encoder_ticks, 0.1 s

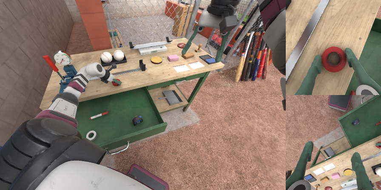R joints 115 7 6 -157 116 -160, 528 6 519, 0 0 -100, 0 100 0, 100. L joints 25 53 52 -114 61 -35, 547 474 182, 54 -7 -84, -13 -99 0, 60. Torso joints 811. Camera 120 35 708, 58 29 -77, 45 -89 0
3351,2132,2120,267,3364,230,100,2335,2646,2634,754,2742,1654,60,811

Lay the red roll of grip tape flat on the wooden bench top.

3351,2131,2119,267,3364,230,100,2339,2634,2618,745,2729,1644,51,811
